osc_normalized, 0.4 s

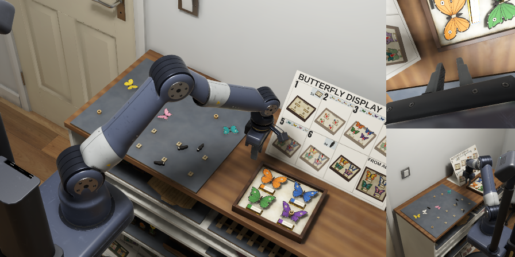R 517 -312 87, 0 0 -100, -100 -10 0, 26. Base. Camera -619 -777 1443, 59 37 -72, 55 -83 3

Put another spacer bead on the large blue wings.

[0.291, 0.511, -0.003, 0.003, -0.002, 0.021, 0.53, 0.000, 0.000, 0.000]
